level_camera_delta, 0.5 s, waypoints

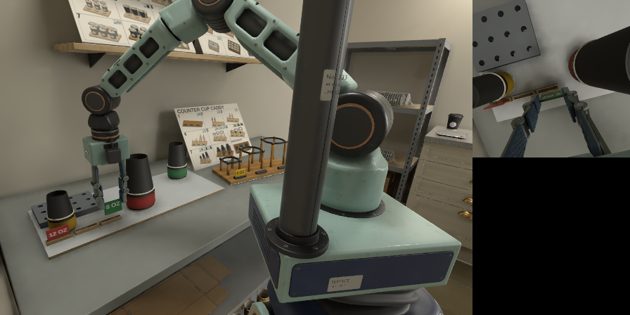R -339 358 646, -6 100 7, 71 0 71, 47. Camera 445, 1 33 95, 100 -4 0

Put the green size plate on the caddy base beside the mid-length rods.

R682482583499509499488
